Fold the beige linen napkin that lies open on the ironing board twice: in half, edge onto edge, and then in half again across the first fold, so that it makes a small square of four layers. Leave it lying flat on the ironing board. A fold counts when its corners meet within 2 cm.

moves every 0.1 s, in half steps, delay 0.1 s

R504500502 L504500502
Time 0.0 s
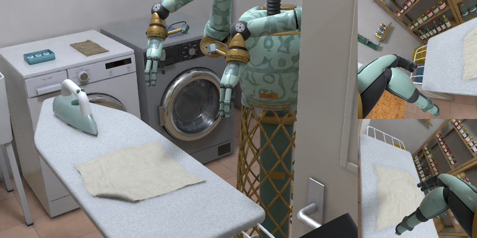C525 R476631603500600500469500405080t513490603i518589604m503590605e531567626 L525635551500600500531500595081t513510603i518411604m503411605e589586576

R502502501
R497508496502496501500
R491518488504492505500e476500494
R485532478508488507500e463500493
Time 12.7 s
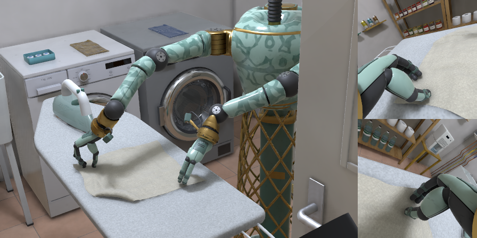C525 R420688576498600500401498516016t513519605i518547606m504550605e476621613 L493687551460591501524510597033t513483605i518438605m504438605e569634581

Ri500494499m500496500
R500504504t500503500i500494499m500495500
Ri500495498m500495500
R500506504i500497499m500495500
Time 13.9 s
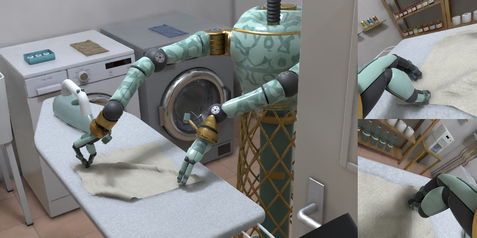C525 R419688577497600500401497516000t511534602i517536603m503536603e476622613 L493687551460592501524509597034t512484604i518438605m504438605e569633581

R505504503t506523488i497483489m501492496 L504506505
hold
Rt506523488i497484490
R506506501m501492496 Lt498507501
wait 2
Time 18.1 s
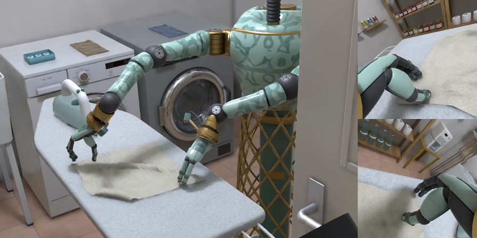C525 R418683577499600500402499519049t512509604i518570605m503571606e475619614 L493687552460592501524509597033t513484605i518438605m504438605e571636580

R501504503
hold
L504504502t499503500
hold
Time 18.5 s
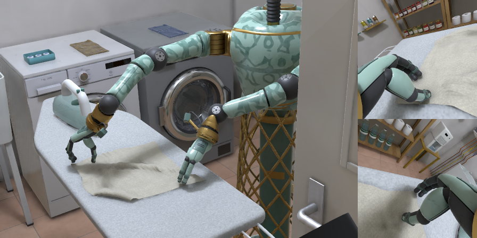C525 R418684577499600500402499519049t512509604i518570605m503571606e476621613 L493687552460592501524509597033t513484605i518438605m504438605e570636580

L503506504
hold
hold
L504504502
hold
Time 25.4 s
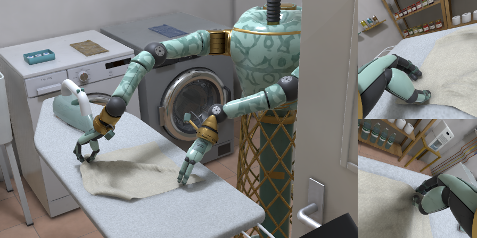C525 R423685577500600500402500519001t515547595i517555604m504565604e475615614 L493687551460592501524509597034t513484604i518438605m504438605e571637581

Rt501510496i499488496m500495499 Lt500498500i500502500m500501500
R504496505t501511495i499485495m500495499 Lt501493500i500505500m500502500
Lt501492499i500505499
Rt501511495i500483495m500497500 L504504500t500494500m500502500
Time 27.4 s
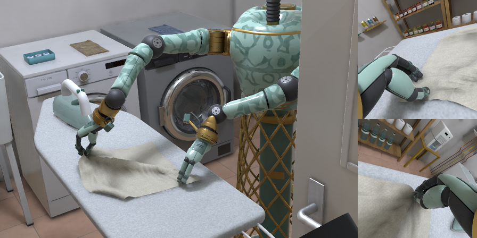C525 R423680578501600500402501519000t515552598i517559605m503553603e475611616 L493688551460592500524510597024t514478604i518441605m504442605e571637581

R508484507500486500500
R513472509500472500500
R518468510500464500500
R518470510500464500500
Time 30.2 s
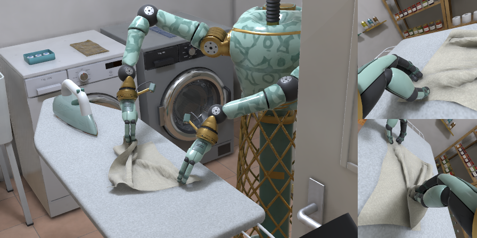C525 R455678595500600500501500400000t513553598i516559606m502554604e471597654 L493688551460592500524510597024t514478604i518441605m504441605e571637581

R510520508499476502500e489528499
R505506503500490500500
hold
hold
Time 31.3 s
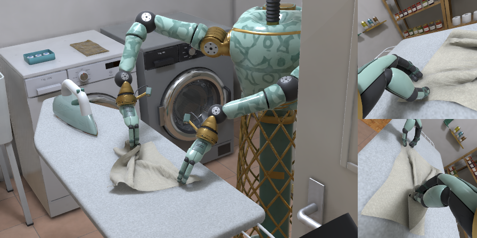C525 R455681596500600500516500401000t513553598i515559606m502555604e469602654 L493688551460592500524510597024t514478604i518441605m504441605e571637581

R505498503
R515498510500508500500
R524498518499518502500
R525498521499520502500
R522498519500516500500
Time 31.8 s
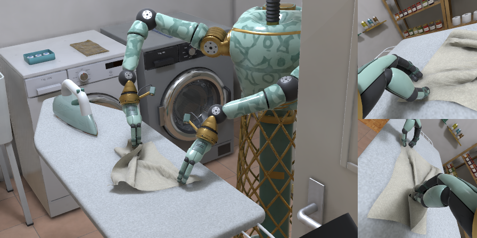C525 R458681597500600500509500400000t513553598i515559606m502555604e470599655 L493688551460592500524510597024t514478604i518441605m504441605e571637581

R517500519500514500500
R516502516500514500500
R518502517500514500500e506482485
R519502515498512499500e508478473
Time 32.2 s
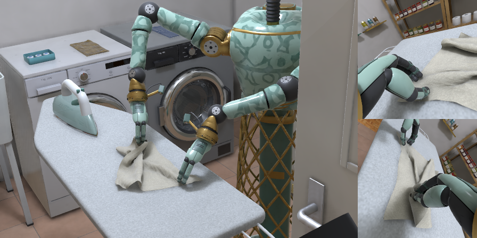C525 R462682601500600500497500400000t513553598i515559606m502554604e472594655 L493688551460592500524510597024t514478604i518441605m504441605e571637581

R513504514500512500500e508480468
R505504507501508503500e503490479
R505502503e498500495 L504506502
hold
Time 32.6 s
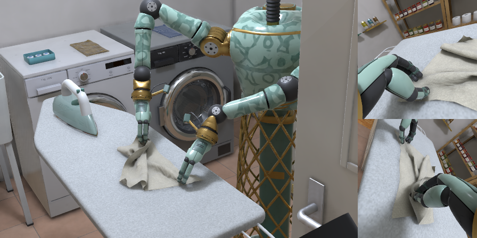C525 R463682603500600500490500401000t513553598i515559606m502554604e473590650 L493688551460592500524510597024t514478604i518441605m504441605e571637581

L504506505
hold
hold
hold
hold
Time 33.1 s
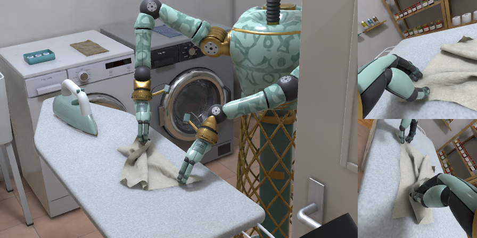C525 R464682603500600500490500401000t513553598i515559606m502554604e473590650 L493688551460592500524510597024t514478604i518441605m504441605e570637581

R504502500e499500490
Re500500488
R504502500
hold
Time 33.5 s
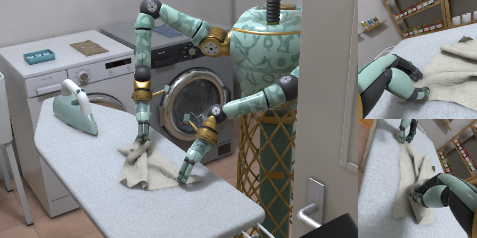C525 R464682603500600500490500401000t513553598i515559606m502554604e474590649 L493688551460592500524510597024t514478604i518441605m504441605e570637581

hold
R492492489e499500490
R480486478e503496474
R475490470e501500464
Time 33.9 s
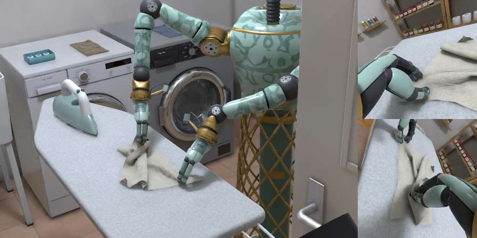C525 R462681602500600500490500401000t513553598i515559606m502554604e474590648 L493688552460592500524510597024t514478604i518441605m504441605e570637581

R476496469e499506461
R477504471e497512460
R479508475
R487506486
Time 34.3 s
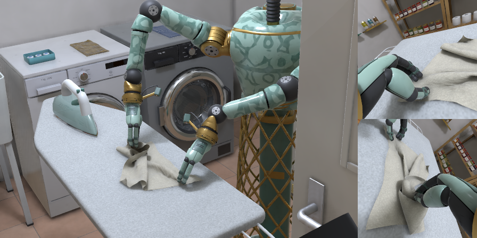C525 R456681595500600500490500401000t513553598i515559606m502554604e474590640 L493688551460592500524510597024t514478604i518441605m504441605e570637581

hold
hold
R504500502
R502498501499502502500
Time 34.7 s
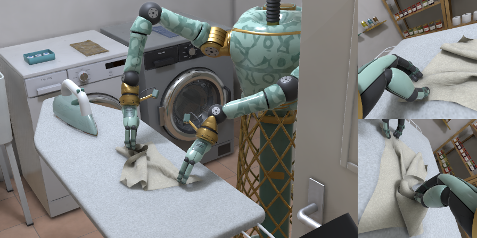C525 R455681594500600500490500401000t513553598i515559606m502554604e474591637 L493688551460592500524510597024t514478604i518441605m504441605e570637581

R495486497499516502500
R488474493500530500500
R484468491500534500500e512480495
R484470491500534500500e519476478
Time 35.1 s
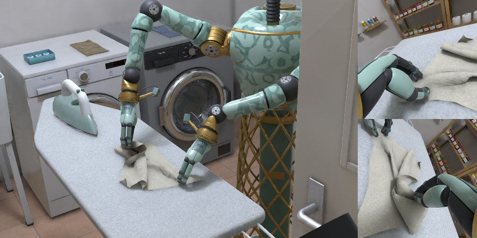C525 R452678593500600500475500403000t513553598i515559606m502554604e474590640 L493688551460592500524510597024t514478604i518441605m504441605e570637581

R481474492500536500500e523478467
R478476490500536500500e525482459
R475480487499534502500e522490460
R472484485499534502500e515496465
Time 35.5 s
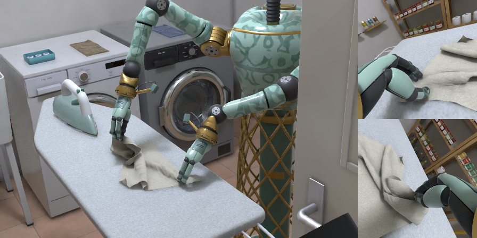C525 R447672590500600500450500413000t513553598i515559606m502554604e480584633 L493688551460592500524510597024t514478604i518441605m504441605e570637581

R469488485500536500500
R469490485500536500500
R469496485499534502500
R468500483499534502500
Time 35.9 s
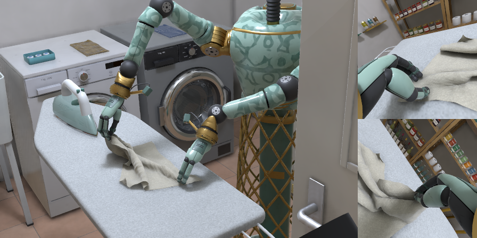C525 R440669587500600500429500430000t513553598i515559606m502554604e483583626 L493688551460592500524510597024t514478604i518441605m504441605e570637581

R468504483500536500500
R469510485500536500500
R471514486499534502500
R473518487499534502500
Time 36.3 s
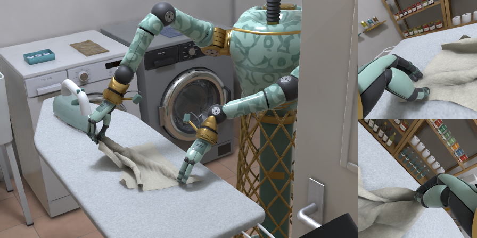C525 R432671583500600500413500451000t513553598i515559606m502554604e484588618 L493688551460592500524510597024t514478604i518441605m504441605e570637581

R474520488501536503500
R477524488502536501500
R481528489500534500500
R483530493499534502500
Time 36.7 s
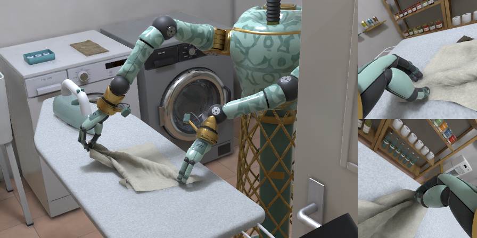C525 R426676580500600501403500477000t513553598i515560606m502554604e485596611 L493688551460592500524510597024t514478604i518441605m504442605e570637581

R486530492499534502500e493554485
R490528492499532502500e486554492 L505504503
R494518499499520502500e491538495
hold
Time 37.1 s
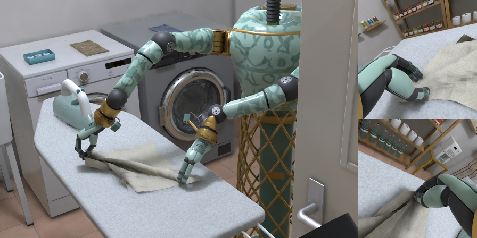C525 R423683578499600500400499501000t514553598i515560606m502554604e483606607 L493688551460592500524510597024t514479604i518441605m504442605e570637581

L504506505
hold
hold
L505504503
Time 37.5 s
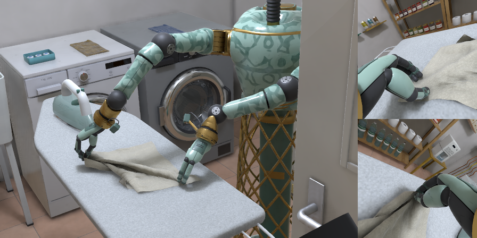C525 R423683578499600500400499502000t514553598i515560606m502554604e483607607 L493688551460592500524510597024t514478604i518441605m504442605e570637581

hold
Rt502510494i502479493m501497499 L504506505
Rt500489503i502491497m501505500
Rt499467507i502505500m501513502
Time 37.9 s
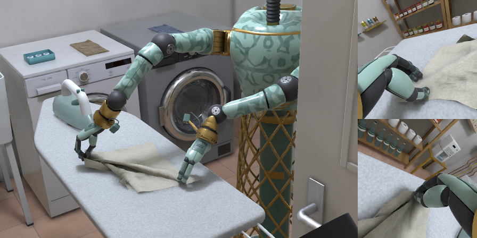C525 R423683578499600500400499502000t515553598i516559606m503554604e483607607 L493688551460592500524510597024t514478604i518441605m504442605e570637581

Rt498456506i501511500m500516502 L505504503
Rt499461503i501514500
Rt500479500m500506500 L504506505
Ri500503500
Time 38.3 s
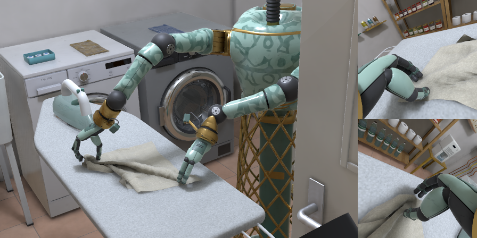C525 R423683578499600500400499502044t513512605i518569605m503569606e483607607 L492688551460592500524510597024t514479604i518441605m504442605e570637581

Rt500499500
L505504503
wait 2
L504506505
R504494502
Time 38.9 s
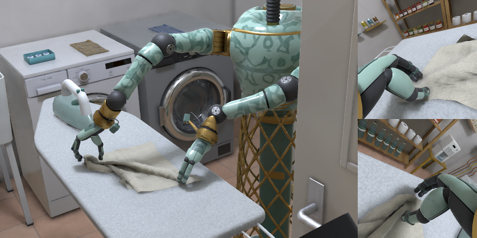C525 R423683578499600500400499502049t513508605i518570605m503570605e483607607 L492688551460592500524510597024t514479604i518441605m504442605e571637581

R504488502
R504478502 L505504503
R504466502
R515464506500494500500 L504506505
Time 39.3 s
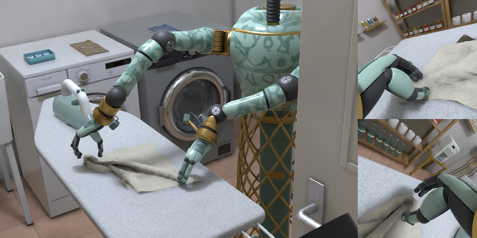C525 R423679578499600500400499502049t513508605i518570605m503570605e483605607 L492688551460592500524510597024t514479604i518441605m504442605e570637581

R538470514500480500500
R553476520501470498500
R556480524501466498500 L505504503
R556484524501466498500
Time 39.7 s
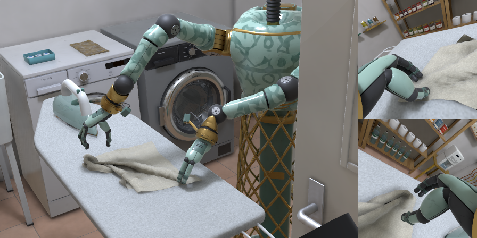C525 R430673581500600500401500485049t513508605i518570605m503570605e487594609 L493688551460592500524510597024t514478604i518441605m504442605e570637581

R558488523501468498500 L505506503
R562494525500468500500
R568502526500466500500e552496471
R570510527501466498500
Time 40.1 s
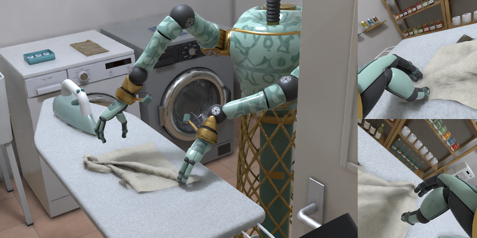C525 R443671586499600500408499461049t513508605i518570605m503570605e498587606 L493688551460592500524510597024t514478604i518441605m504442605e570637581

R570514527501468498500 L504506505
R568516526501470498500
R560518524501472498500
R543514517500480500500
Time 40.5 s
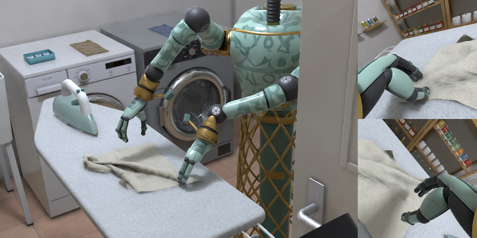C525 R457673591500600500420500440049t513508605i518570605m503570605e509589600 L493688551460592500524510597024t514478604i518441605m504442605e570637581

R520506509500490500500
hold
hold
hold
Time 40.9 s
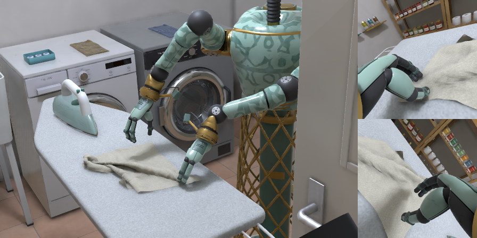C525 R461675593499600500425500434049t513508605i518570605m503570605e510590599 L493688551460592500524510597024t514478604i518441605m504441605e570637581

hold
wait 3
R502500501 L510506503
L522506501
L532508499
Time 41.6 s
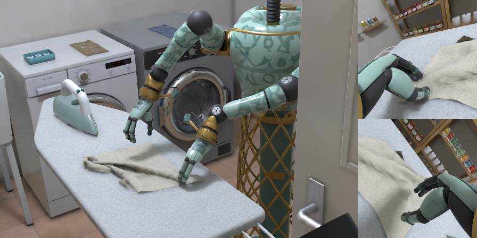C525 R461675593500600500424500434049t513508605i518570605m503570605e510590599 L493688552460591500524510597024t515478604i518441605m504441605e571637581

R504498500500500500500 L535510499
L536512497
L536514497
L534514496
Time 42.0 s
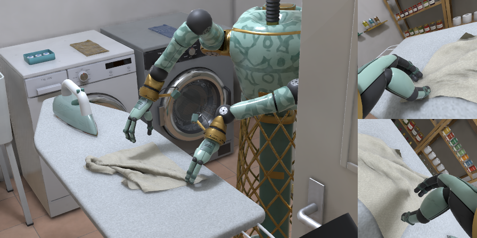C525 R461675593500600500424500435049t513508605i518570605m503570605e511590599 L499688551459591500524511597023t516478604i518441605m505442604e577637575

L534516496
L535518494
L537518495
L530518496
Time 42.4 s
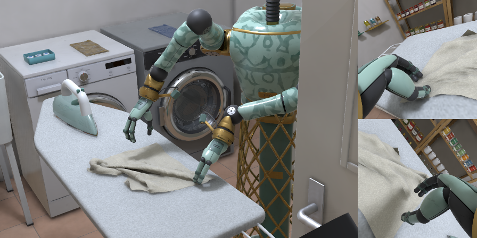C525 R461675593500600500424500435049t513508605i518570605m503570605e511590599 L504688551459591500524511596022t518477604i518441605m505443603e582637571

R504500497500500500500 L520518497
R503500499
hold
hold
R503500499
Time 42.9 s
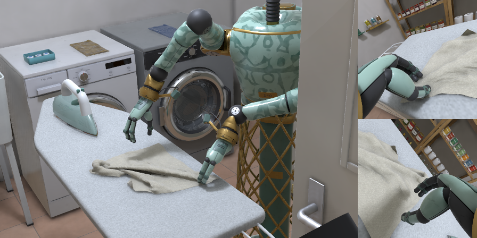C525 R461675593500600500424500434049t513508605i518570605m503570605e510590599 L507688550459591500524511596022t518477603i518441605m505443603e585637570

hold
R501496498 L508510498t495503501m499498502
R496488495 L510496499502502496500t495507501i500496500m499494502
R490480492 L508482498501508494500t495512501i500491500m499489502
R489476494 L503478499501516489500t497513500i500489500m499488501
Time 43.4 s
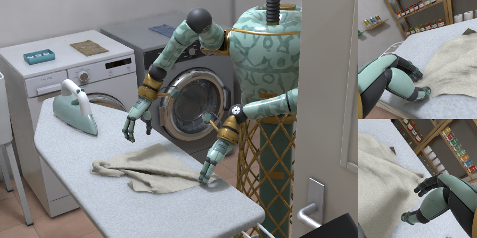C525 R460673592500600500425500434049t513508605i518570605m503570605e510589599 L507687550461592501525510596028t515481604i518440605m504440605e585636569

R488474498 L501482503501524485500t499509500
R487474499 L499484506500528484500
R486476497 L498486504500528484500
R485476494 L498490499502526483500
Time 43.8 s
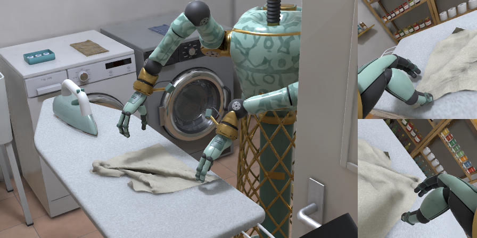C525 R457668590500600500424500435049t513508605i518570605m503570605e509584603 L507684550472596508543505590048t513491604i518430605m503430605e585631568

R490474490e486480522 L499494497501526485500
R490474490 L499496497498528487500
R487474491 L500500500494528490500
R489476492 L501502503491528491500
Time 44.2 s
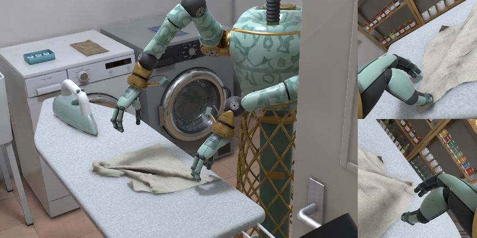C525 R453662588500600500424501435049t513508605i518570605m503570605e507579608 L506683549485598512561499579049t513492604i518430605m503430605e582627569

R489476494 L501502503490530492500
R489476494 L501502503492530493500
R490478492 L503504504492530493500
R490480492 L503506504489530494500
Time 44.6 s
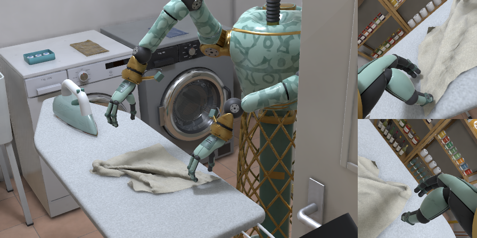C525 R450657586500600500424500435049t513508605i518570605m503570605e505576613 L506683548494599508577500563049t513492604i518430605m503430605e581627570

R493484496 L501506503489530494500
R495486497 L500506504490530492500
R498490499 L502506505492524493500
R501496503 L504502505495512497500
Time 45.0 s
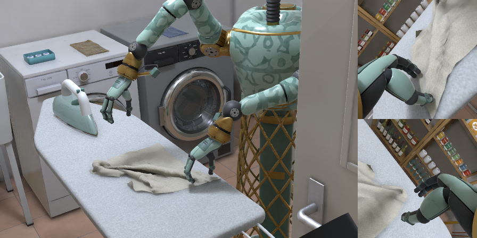C525 R447653584500600500424500435049t513508605i518570605m503570605e505575614 L505685548500600502590499544049t513492604i518430605m503430605e579628571

L507500504498504499500
hold
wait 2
L504498505
R506502501
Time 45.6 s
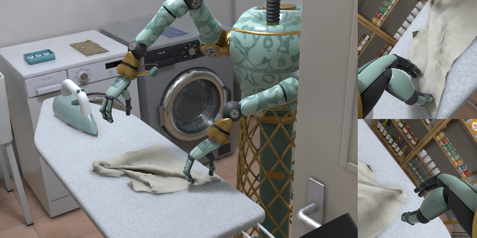C525 R447653584500600500424500435049t513508605i518570605m503570605e505575614 L505685548501600501591499541049t513492604i518430605m503430605e578629572

R511506501500498496500
R520514502499498490500e483506502
R529524502498496483500e476506507
R538530501499494477500e473510508
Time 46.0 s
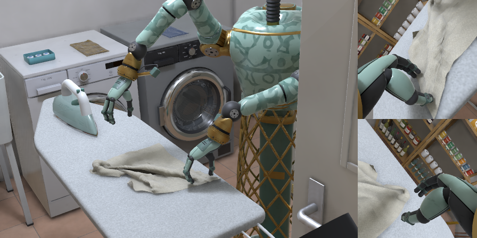C525 R449655584504600500425503434049t513508605i518570605m503570605e504575615 L505685548501600501591499541049t513492604i518430605m503430605e578629572

R549534502500492470500e471512507
R561536501500492463500e466512509
R572534503500490459500e462514511
R579532505502488455500e459516516
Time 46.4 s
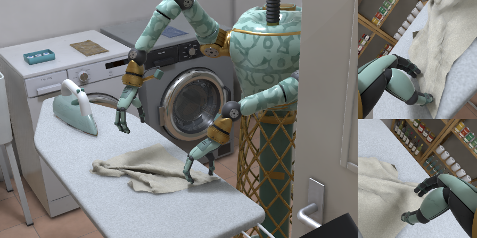C525 R460662584526597501431519430049t513508605i518570605m503570605e498576618 L505685548501600501591499541049t513492604i518430605m503430605e578629572

R587526509504488452500e455520519
R592518511505486450500e454522522
R593510517506482451500e452528526
R590502522508480452500e451532530
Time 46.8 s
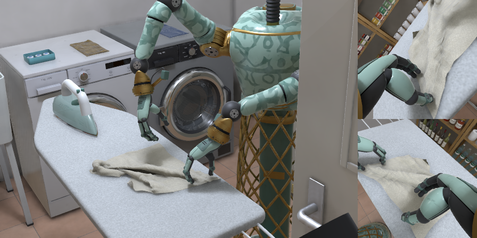C525 R479667585558581507449542425049t513508605i518570605m503570605e489579624 L505685548501600501591499541049t513492604i518430605m503430605e578629572

R584496526511478456500e450536532
R573490529511478463500e452542533
R561488531512478470500e456544540
R546488532510476478500e457550540
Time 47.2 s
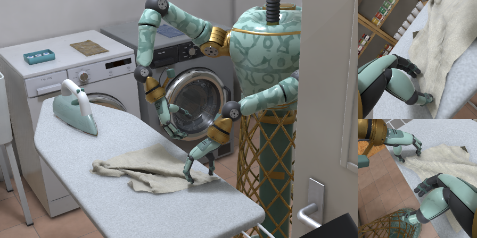C525 R498666591579557523479560423049t513508605i518570605m503570605e478585633 L505685548501600501591499541049t513492604i518430605m503430605e578629572

R529492530508480489500e462552541
R512498525508484502500e466556541
R499506522507484513500e474554536
R489514524504482523500e481548526
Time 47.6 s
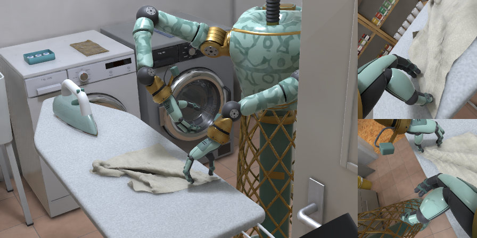C525 R504664597579548539496567426049t513508605i518570605m503570605e470596643 L505685548501600501591499541049t513492604i518430605m503430605e578629572

R480518521502480533500e485544519
R468520512499486540500e489540517
R454518500493494546500e491536516
R443512492489504549500e494532515
